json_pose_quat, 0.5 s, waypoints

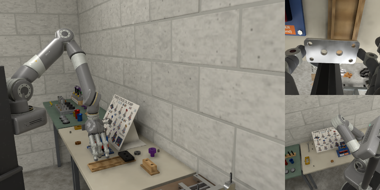R 279 -281 87, 0 0 -100, -56 -83 0, 107, tips 0 -68 176, 30 97 176, 0 63 178, -30 99 175. Base. Camera -707 -1123 645, 86 47 -21, 48 -88 -3
{"arm": {"position": [0.279, -0.281, 0.087], "rotation": [0.002, 0.955, -0.296, 0.001], "gripper": 0.107, "thumb": [0.000, -0.068, 0.176], "index": [0.030, 0.097, 0.176], "middle": [0.000, 0.063, 0.178], "ring": [-0.030, 0.099, 0.175]}, "base": [0.000, 0.000, 0.000]}

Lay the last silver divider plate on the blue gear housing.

{"arm": {"position": [0.335, -0.241, 0.179], "rotation": [0.001, 0.955, -0.295, -0.001], "gripper": 0.092, "thumb": [0.000, -0.042, 0.176], "index": [0.030, 0.095, 0.177], "middle": [0.000, 0.023, 0.173], "ring": [-0.030, 0.095, 0.176]}}
